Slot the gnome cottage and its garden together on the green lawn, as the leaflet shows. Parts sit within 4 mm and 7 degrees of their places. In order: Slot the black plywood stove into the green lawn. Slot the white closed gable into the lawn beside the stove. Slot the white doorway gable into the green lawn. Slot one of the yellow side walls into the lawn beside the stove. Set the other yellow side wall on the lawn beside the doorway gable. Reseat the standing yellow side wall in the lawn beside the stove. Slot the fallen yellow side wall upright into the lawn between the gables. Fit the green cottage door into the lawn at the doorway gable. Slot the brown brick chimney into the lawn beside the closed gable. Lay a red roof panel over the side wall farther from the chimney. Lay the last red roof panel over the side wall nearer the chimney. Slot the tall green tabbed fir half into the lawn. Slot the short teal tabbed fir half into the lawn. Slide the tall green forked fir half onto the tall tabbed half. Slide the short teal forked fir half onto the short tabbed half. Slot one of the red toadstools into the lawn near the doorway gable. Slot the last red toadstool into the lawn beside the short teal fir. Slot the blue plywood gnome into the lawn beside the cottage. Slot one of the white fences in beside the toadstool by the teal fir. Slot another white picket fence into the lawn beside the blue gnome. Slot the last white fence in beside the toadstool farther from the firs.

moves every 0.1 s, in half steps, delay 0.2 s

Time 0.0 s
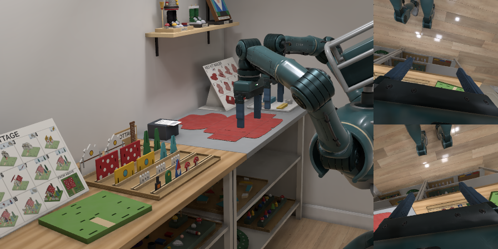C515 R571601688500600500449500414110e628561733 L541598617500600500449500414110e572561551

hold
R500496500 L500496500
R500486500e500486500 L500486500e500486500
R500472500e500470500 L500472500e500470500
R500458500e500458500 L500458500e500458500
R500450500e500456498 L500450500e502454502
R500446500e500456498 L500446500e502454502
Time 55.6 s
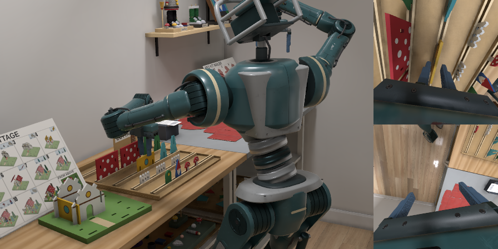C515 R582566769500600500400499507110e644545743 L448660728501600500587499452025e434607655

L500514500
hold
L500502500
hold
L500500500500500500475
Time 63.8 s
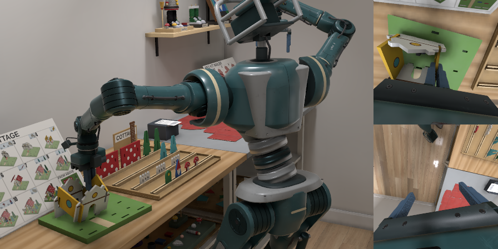C515 R583566769499600501400499507110e644545743 L412655633497600503559499581005e450567575

L502540498
L502538498
L502532498498502498510
L502528498498502498508
hold
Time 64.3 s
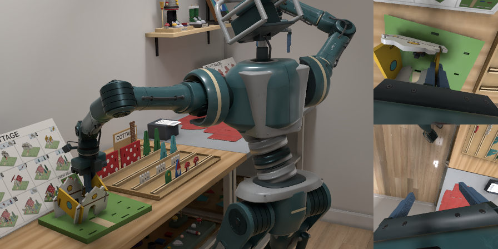C515 R583566769499600501400499507110e644545743 L412658633495600504559500581006e449569576

hold
L500496500
L498470500
L502444502
L511438518502498502500
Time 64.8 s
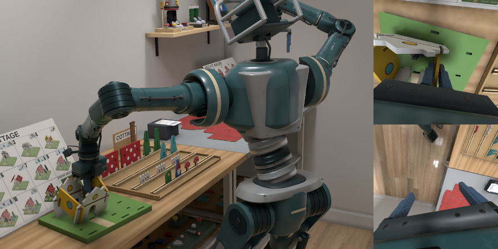C515 R582566769500600500400500507110e644545743 L412661633497600503560500580014e449569576

L519450540502496502534
L529468569503494505500
L537484591505494507500
L539494601505494507500
L541500606505492507500
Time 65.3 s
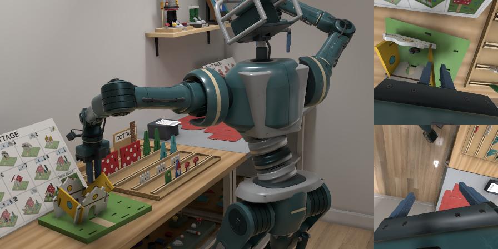C515 R582566769500600501400500507110e644545743 L417649643493600505557500582031e447570578

L541506606505492507500
L539508601505492507500
L539508595505494505500
L533506580504496503500
L521502551502498502500
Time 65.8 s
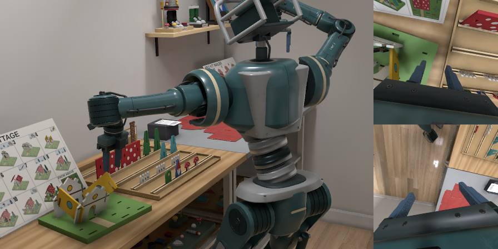C515 R582566769500600501400500507110e644545743 L427649670487599507552501585048e434583595

hold
hold
hold
hold
hold
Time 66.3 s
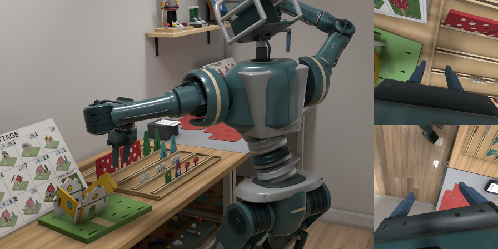C515 R582566769500600501400499507110e644545743 L430650679485599508551501586048e432587601

B498498500
B492493500
B484485500
B476478499
B469472499
B465468499
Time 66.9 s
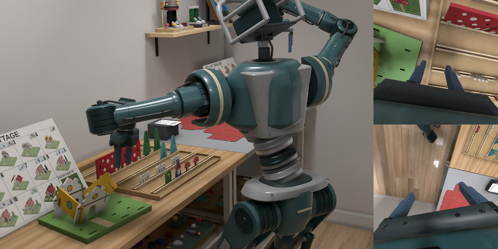C515 R588566767500600500400500507110e651545741 L436650677486599508551500586048e439587599

B463466499
B463467499
B466470499
B472474499
B479480499
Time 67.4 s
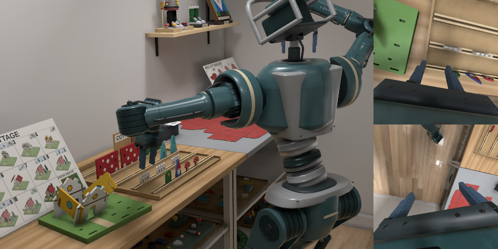C515 R613566760499600500400499507110e676545734 L460650671485599508551501586048e463587592

B487488500
hold
hold
hold
hold
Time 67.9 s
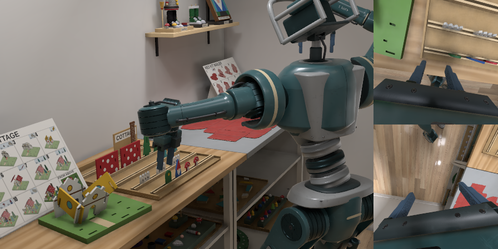C515 R623566757499600501400499507110e684545731 L471650668485599508551500586048e471587590

hold
hold
hold
L512496525502498502500
L523496551
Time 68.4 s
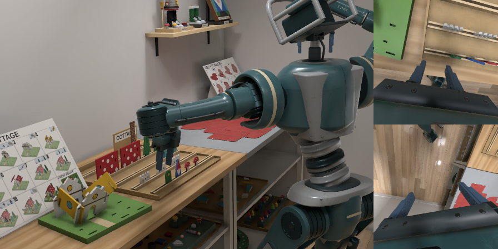C515 R623566757500600501400500507110e684545731 L470650668485599508551500586048e471587590

L529510569503496505500
L525528568503494505500
L515540548
L505540525
L500526508
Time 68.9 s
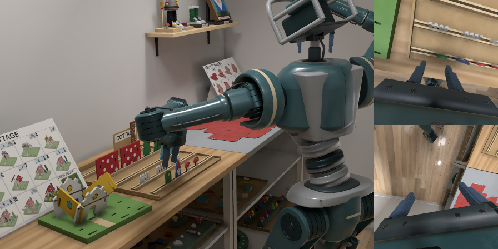C515 R623566757500600501400500507110e684545731 L476653682482598509549500587048e468597605

hold
hold
L500500500
L498504502
L495520503502498500500
L493538505
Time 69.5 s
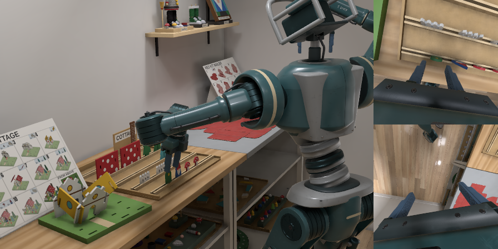C515 R623566757500600501400499507110e684545731 L476658683482598510548500588048e468598606

L493542503
L493538503500500502500
L493526503
L495518503
L498508502
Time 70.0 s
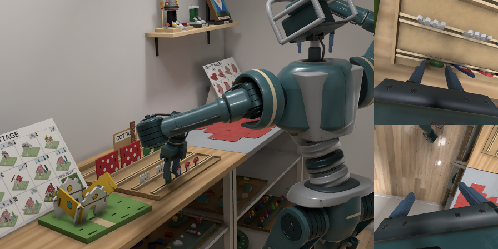C515 R623566757500600501400499507110e684545731 L474667684481598510548500588048e469602607

L500504500
hold
L500500500500500500460
L500500500500500500460
L500500500500500500460
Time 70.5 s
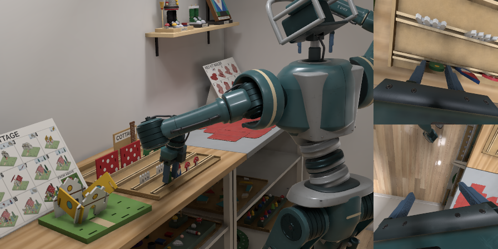C515 R623566757500600501400499507110e684545731 L473668684481598510548500588047e469602607

L500500500500500500466
L500496500
L500476498
L498456489
L491452462500502500500
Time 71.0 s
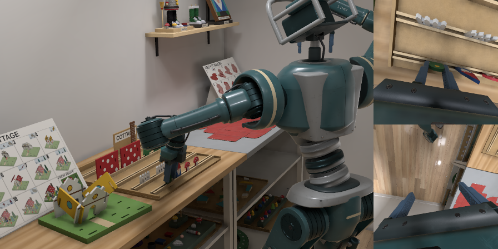C515 R623566757500600501400499507110e684545731 L473668684481598510548500588033e469602607

L483462429502502502500
L478472406504504503500
L472478395504504503500
L464484393501506504500
L458490392501506504500
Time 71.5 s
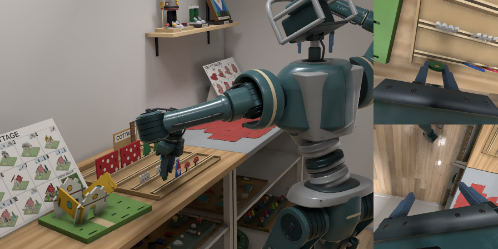C515 R623566757500600500400499507110e684545731 L470658669480597512550499587033e472587587

L451494397503504505500e556418421
L442494399503504505500e560428430
L433496405503504505500
L428498411503506505500
L419500415503506507500
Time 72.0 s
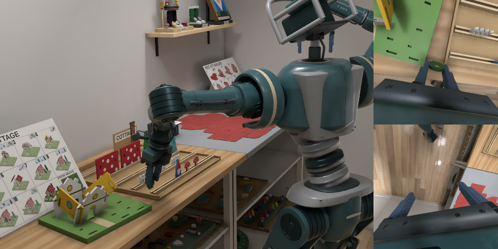C515 R623566757499600501400499507110e684545731 L459655644476596515553499585033e484570570

L413504422503506507500
L408508429503504507500
L404510437503504505500e499514496
L403514444501506504500
L407520453501506504500
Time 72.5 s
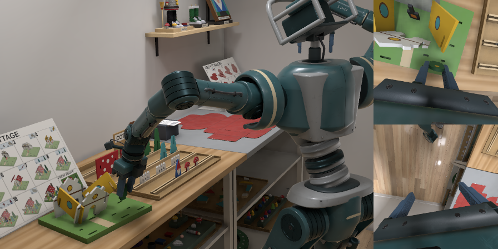C515 R623566757499600501400499507110e684545731 L435656621472594520557499582033e491563564

L430530470
L457534490
L482524499500500502500
hold
hold
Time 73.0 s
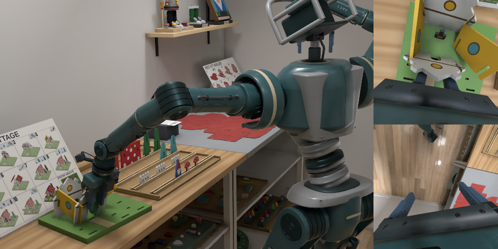C515 R623566757499600501400499507110e684545731 L418662613471593522559499580033e486570567

hold
hold
hold
hold
L516486489
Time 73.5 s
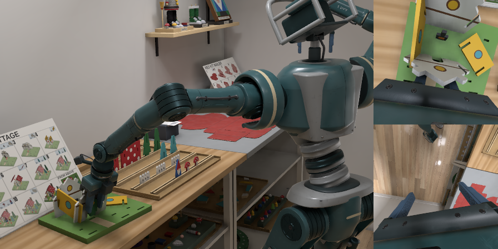C515 R623566757500600501400499507110e684545731 L417662613470593522559500581033e486570567

L534470480
L550466495
L556474527e521474488
L564480559500498498500e511480496
L568484578500496498500e499490504
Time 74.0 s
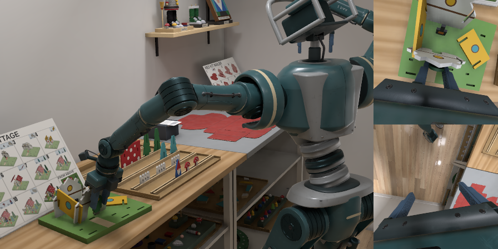C515 R623566757500600501400499507110e684545731 L425657612470593522559500581033e491563563

L570488589500494500500
L568492593500494500500
L565494594500494498500
L563496596500494498500
L561498595500494500500
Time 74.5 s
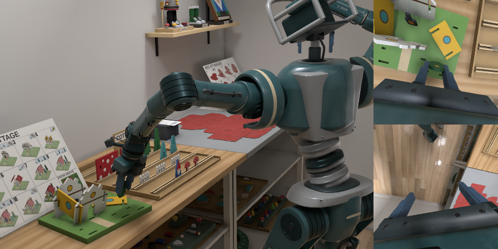C515 R623566757500600501400500507110e684545731 L440654630469593520556501583033e490563565

L561500595500494500500
L561500595500494500500
L561502595
L561506595500496498500
L559510595500494498500
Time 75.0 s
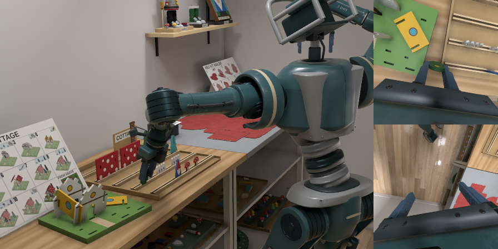C515 R623566757500600501400500507110e684545731 L458654658469593518552501586033e476580579

L557516595502494500500
L553522586
L535532560500498500500
L520536532e497530544
L508528512
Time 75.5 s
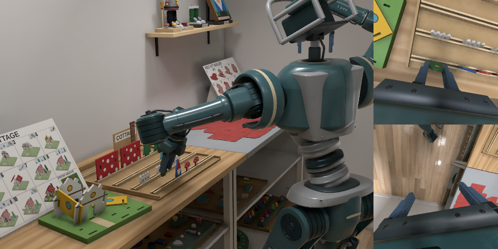C515 R623566757500600501400500507110e684545731 L472658682468593518549500587033e469599602

hold
hold
hold
L500506500
L500514500
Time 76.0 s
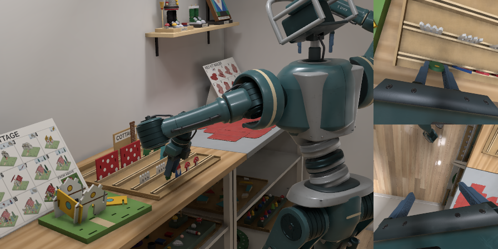C515 R623566757500600501400499507110e684545731 L474662684469593517548500588033e469601604

L500516500
L500512500
L500508498
hold
L500502498
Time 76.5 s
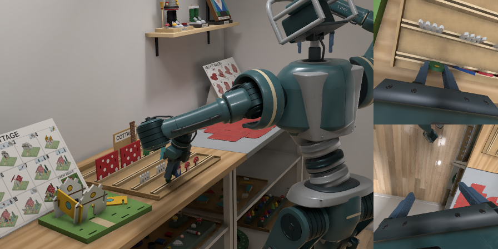C515 R623566757500600501400499507110e684545731 L474665684469593517548500588033e469602604

L503500496
L505500497
L504500499498500500500
L504500501497500495500
L504502503496500491500
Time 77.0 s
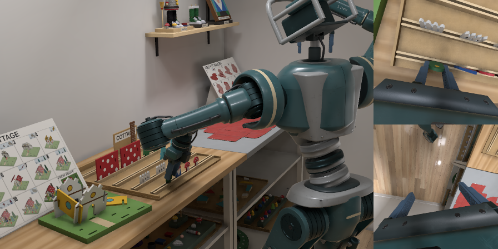C515 R623566757500600501400500507110e684545731 L474665684468593517548500588033e469602604

L500504502492500488500
L498508500492500486500
L496510499491500484500
L498510502492500486500
L499506504496500491500
